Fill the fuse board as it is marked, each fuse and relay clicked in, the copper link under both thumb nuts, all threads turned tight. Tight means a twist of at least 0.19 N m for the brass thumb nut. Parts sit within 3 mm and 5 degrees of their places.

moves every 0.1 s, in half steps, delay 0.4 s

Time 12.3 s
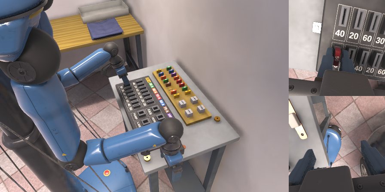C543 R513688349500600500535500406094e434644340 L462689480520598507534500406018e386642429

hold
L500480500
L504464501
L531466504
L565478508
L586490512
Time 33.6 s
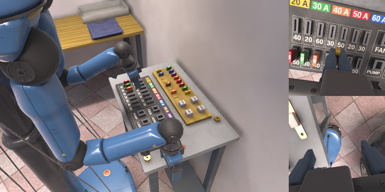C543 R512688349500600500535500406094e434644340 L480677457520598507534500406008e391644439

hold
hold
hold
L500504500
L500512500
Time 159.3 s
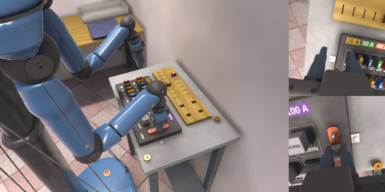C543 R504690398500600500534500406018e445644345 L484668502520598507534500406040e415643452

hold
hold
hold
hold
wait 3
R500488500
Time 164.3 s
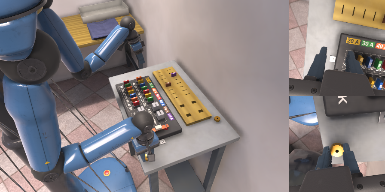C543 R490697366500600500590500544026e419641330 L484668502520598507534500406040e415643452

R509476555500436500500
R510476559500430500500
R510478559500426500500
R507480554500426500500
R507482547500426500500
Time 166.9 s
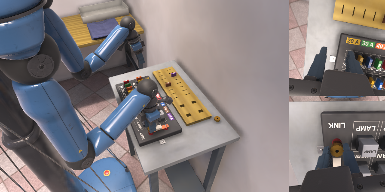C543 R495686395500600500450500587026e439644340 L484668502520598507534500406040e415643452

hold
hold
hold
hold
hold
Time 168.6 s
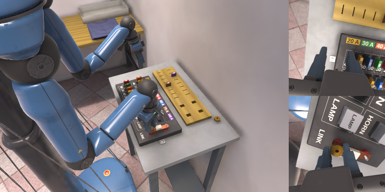C543 R495686394500600500568500573026e439644340 L484668502520598507534500406040e415643452

R500500500500608500500
R500500500500608500500
R500500500500608500500
R500500500500608500500
R500500500500608500500
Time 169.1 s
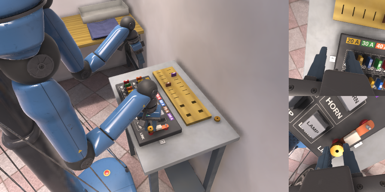C543 R495686394500600500598500479026e439644340 L484668502520598507534500406040e415643452

R502500500500608500500
R502500500500610500500
R502500500500610498500
R502500500500608498500
R500500500500608500500
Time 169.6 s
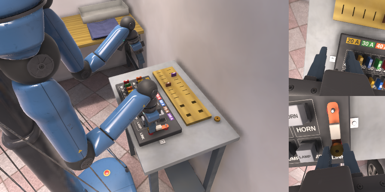C543 R495686395500600500542500409026e439644340 L484668502520598507534500406040e415643452

R500500500500608500500
R500500500500608500500
R500500498500608500500
R500500498500608500500
R500500498500608500500
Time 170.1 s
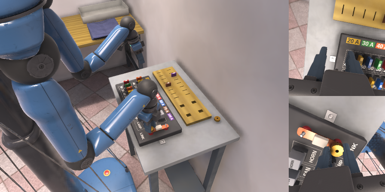C543 R495686395500600500435500424026e439644340 L484668502520598507534500406040e415643452

R500500500500608500500
R500500500500600500500
R500500498500562500500
R500500498500522500500
hold
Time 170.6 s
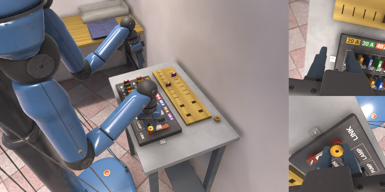C543 R495686395500600500401500517026e439644339 L484668502520598507534500406040e415643452

hold
R500500498500500500510
R500500498500500500506
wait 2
R500500500500492498500
R500504500501454484500
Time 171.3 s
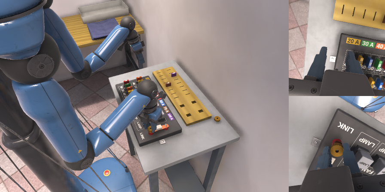C543 R495686395500600500415500553026e439644339 L484668502520598507534500406040e415643452

R500506500503412473500
R498504500498394480500
R500500500492392489500
R500500500487392494500
R502500500485394495500
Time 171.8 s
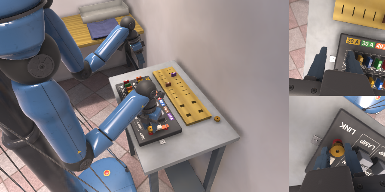C543 R495687394505600501408504540032e437644338 L484668502520598507534500406040e415643452

R502500502487394494500
R500500500487392494500
R498498498485392495500
R498498500485392495500
R500500500485394495500
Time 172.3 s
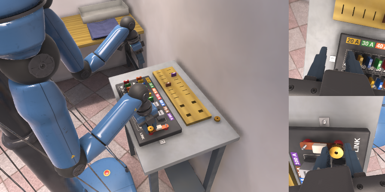C543 R495687394513599504420513442032e434644334 L484668502520598507534500406040e415643452

R500500500485394495500
R500500500485392497500
R500500500485392497500
R500500500487392494500
R500498500487392494500
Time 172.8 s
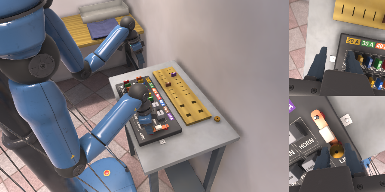C543 R495687394514599505499505400032e434644334 L484668502520598507534500406040e415643452

R500498500485394495500
R500500500485394495500
R500500500487392494500
R500500500487392494500
R500500500485392495500
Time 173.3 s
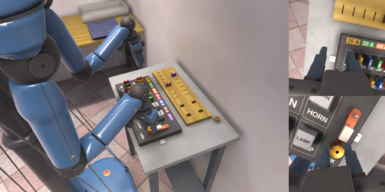C543 R495687394513599505590490457032e434644334 L484668502520598507534500406040e415643452

R500500500485394495500
R500498500487392494500
R500500500487392494500
R500500500485394495500
R500500500485394495500
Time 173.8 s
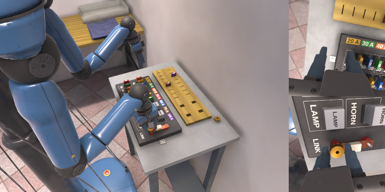C543 R495687394513599505582487556032e434644334 L484668502520598507534500406040e415643452

R500500500487392494500
R500500498487400494500
R498498498491438498500
R498498500498478498490
hold
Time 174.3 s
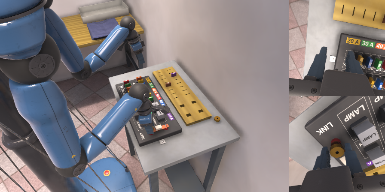C543 R495687395513599504494496600032e434644334 L484668502520598507534500406040e415643452

R500500500
hold
R500500500500500500493
hold
hold
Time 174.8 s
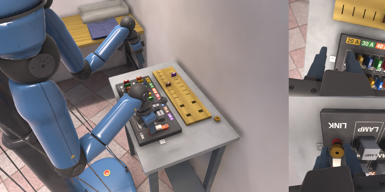C543 R495687394514599505448503585028e434644334 L484668502520598507534500406040e415643452

R500500500507546503500
R500500500511592506500
R500500500515606505500
R500500500517606505500
R500500500517608505500
R500500500515608505500
R500500498515608503500
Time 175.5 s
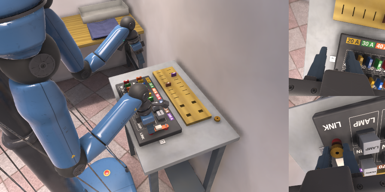C543 R495687395513599504480499598026e434644334 L484668502520598507534500406040e415643452

R500500498515608503500
R500500498515608503500
R500500498515608503500
R500500498515608503500
R500500498513608506500
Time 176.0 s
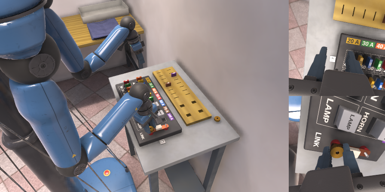C543 R495687395512599504573488567026e434644334 L484668502520598507534500406040e415643452

R500500498514606507500
R500500498515606505500
R500500498515608505500
R500500498516608507500
R500500500516608507500
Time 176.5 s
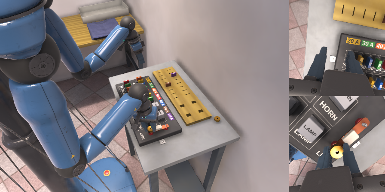C543 R495687395514599505597487480026e434644334 L484668502520598507534500406040e415643452

R500498500515608505500
R500498500515606505500
R500498500517606505500
R500498500517608505500
R500498498517608505500
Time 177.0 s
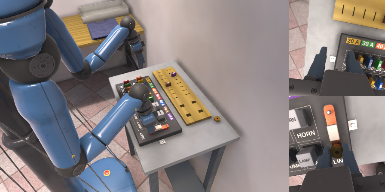C543 R495688395513599504523501403025e434644334 L484668502520598507534500406040e415643452

R500498498517608503500
R500498498515608503500
R500498500515608503500
R500498500515608503500
R500498500515608503500
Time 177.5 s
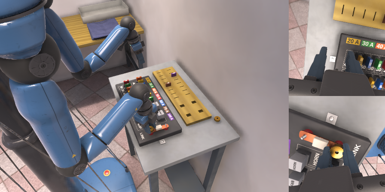C543 R495688395512599504429512431025e434644334 L484668502520598507534500406040e415643452

R500498500515600503500
R500498500509562502500
hold
hold
hold
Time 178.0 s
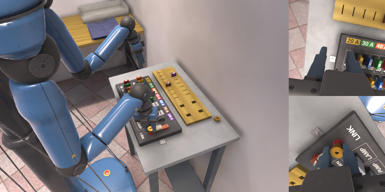C543 R495688395513599504405511528025e434644334 L484668502520598507534500406040e415643452

hold
hold
R500496498
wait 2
R500496500500500500510
R500496500500500500507
hold
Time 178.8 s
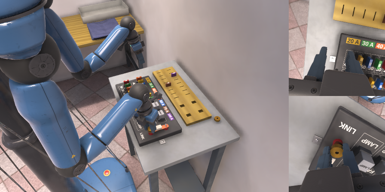C543 R495688395513599504415509553025e434644334 L484668502520598507534500406040e415643452

hold
R500500498498476498500
R500500500491432496500
R498500500487402494500
R498500500485394495500
R500500498485392495500
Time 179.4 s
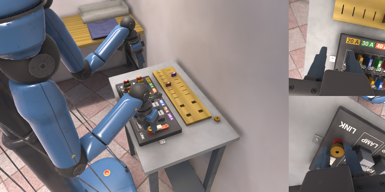C543 R495687394513599505415509553032e434644334 L484668502520598507534500406040e415643452

R500498500487392494500
R500498500487392494500
R500500500485392495500
R500500500485392495500
R500500500485392495500
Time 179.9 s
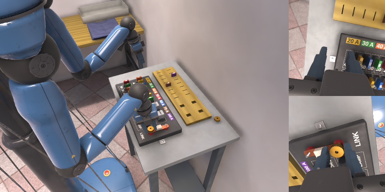C543 R495687394513599504406514470032e434644334 L484668502520598507534500406040e415643452

R500500500485392495500
R500500500485392495500
R500498500485392495500
R500498498485392495500
R500500500485392497500
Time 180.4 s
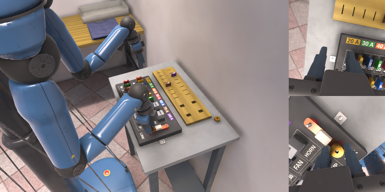C543 R495687395514599505479507402032e434644334 L484668502520598507534500406040e415643452

R500500500485392497500
R500500500487394494500
R500500500487394494500
R500498500485392495500
R500498500485392495500
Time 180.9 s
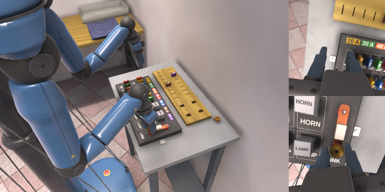C543 R495687394513599504573493432032e434644334 L484668502520598507534500406040e415643452

R500500500487392494500
R500500500487392494500
R498500498485392495500
R498500500485392495500
R500500500487392494500
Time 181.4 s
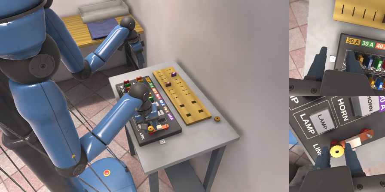C543 R495687394513599504595486529032e434644334 L484668502520598507534500406040e415643452

R502498500487392494500
R500498500489416496500
R500500500496460499500
R500500500498490500490
hold
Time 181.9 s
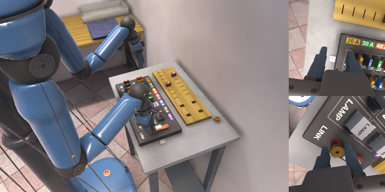C543 R495687394513599505523492597032e434644334 L484668502520598507534500406040e415643452

hold
hold
R500500498500502500495
hold
hold
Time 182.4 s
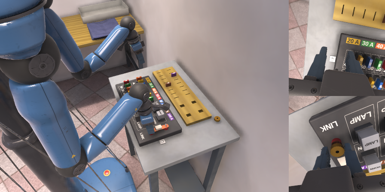C543 R495687394513599504484498599027e434644334 L484668502520598507534500406040e415643452

R500500498506546501500
R500502498513592504500
R500500500515606505500
R500500500515608505500
R500500500515608505500
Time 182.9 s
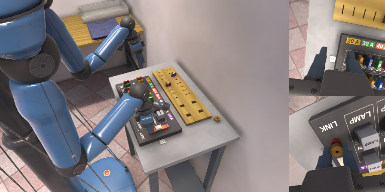C543 R495687395513599504485498599025e434644334 L484668502520598507534500406040e415643452

R500500500517608503500
R500500500515608503500
R500500500515608503500
R500500500515608505500
R500500500515608505500
